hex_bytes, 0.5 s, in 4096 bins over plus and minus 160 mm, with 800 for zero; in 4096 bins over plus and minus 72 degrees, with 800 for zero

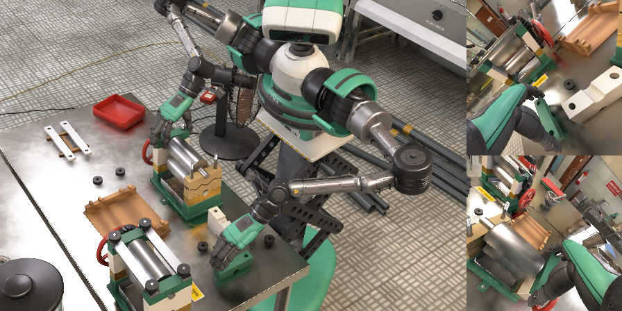R -95 1023 1357, 0 100 0, -73 0 -69, 94, tips 14 -10 124, 20 88 128, 4 112 124, -13 110 120, -28 96 107. L 84 1141 1025, 0 100 0, 87 0 49, 96, tips 15 13 123, 21 -99 125, 4 -108 124, -12 -108 121, -28 -105 102. Base. Camera 1183, 5 62 78, 100 -7 0

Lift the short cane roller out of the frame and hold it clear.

7F67FD52D80080080031380D7F88008037F67FD8078007F98047FA8098008008009777FF6597FD8017E93148027A18017FF81B7FD80188F7FE80187D7FE80986082F800800800
